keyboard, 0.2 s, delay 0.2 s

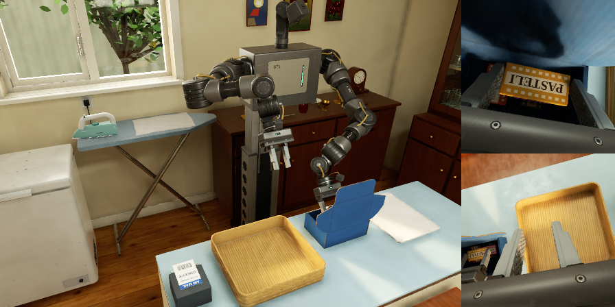R 169 564 982, 20 83 -52, -93 0 -37, 34. L 425 857 1088, 25 73 -63, -93 0 -37, 84. Base. Camera 1795, -1 47 89, 100 1 0

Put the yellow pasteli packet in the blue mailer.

L> d1 f19 s1 x5
